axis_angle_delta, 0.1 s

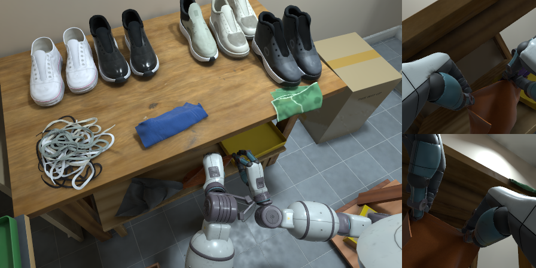R 752 -26 549, 96 4 -29, 29 -28 92, 0, tips 19 49 154, 30 60 154, 5 61 154. L 754 88 567, 49 -14 -86, -83 23 -51, 0, tips 22 -55 153, 24 -76 154, 9 -54 87. Base. Camera 342 345 1495, 50 -25 -83, -43 -90 1

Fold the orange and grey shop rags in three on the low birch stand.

right thumb: 0.4 1.8 -0.7; index: 0.0 -1.0 -0.4; middle: 0.1 -0.4 -0.2
left position: 0.0 0.1 0.0; rotation: 0.52 -0.48 0.71 0.4; thumb: 0.0 -0.1 0.0; index: 0.0 0.0 0.0; middle: 0.0 0.0 0.1
base: 0.0 0.0 0.0
